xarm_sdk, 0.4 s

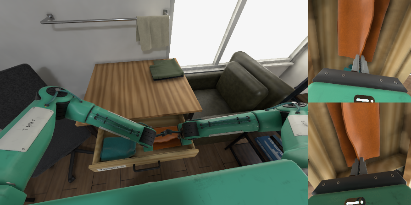R 432 -218 746, 30 0 -95, 95 0 30, 3. L 428 -17 745, 29 -1 -96, -96 1 -29, 4. Base. Head -9 49. Camera 132 -13 1445, 65 -10 -75, -15 -99 0
right.set_servo_cartesian([432.1, -218.0, 746.1, 162.7, 0.0, 89.9])
right.set_gripper_position(23)
left.set_servo_cartesian([428.0, -17.3, 745.4, -163.0, -0.1, -90.9])
left.set_gripper_position(29)
base.move(0.0, 0.0, 0.0)
head.move(-8.5, 48.7)

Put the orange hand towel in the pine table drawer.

right.set_servo_cartesian([418.1, -218.5, 736.9, 161.5, -0.3, 89.9])
right.set_gripper_position(0)
left.set_servo_cartesian([414.1, -17.5, 735.7, -162.0, -0.1, -90.9])
left.set_gripper_position(42)
base.move(0.0, 0.1, 0.0)
head.move(-8.4, 48.7)
